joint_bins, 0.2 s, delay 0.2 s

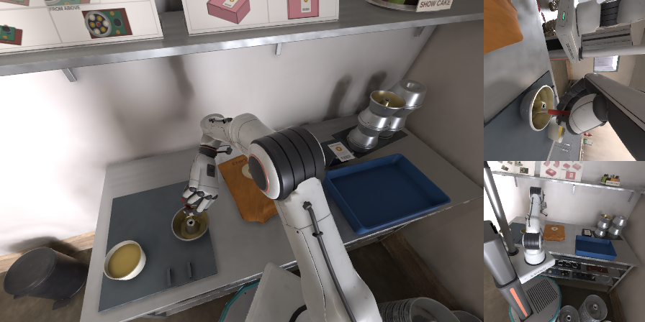R joints -53 44 81 -100 -125 22, 224 506 1002, -57 43 -70, -63 -78 3, 7, tips 21 52 176, 34 81 177, 9 80 178, -14 61 79, -31 60 72. Torso joints 583. Base. Head 26 50. Camera 11 194 1645, 58 28 -77, 44 -90 0

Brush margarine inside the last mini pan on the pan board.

129 128 118 138 114 143 0 128 127 129 128 128 128 128 129 129 128 128 128 128 128 128 128 128 128 128 128 128
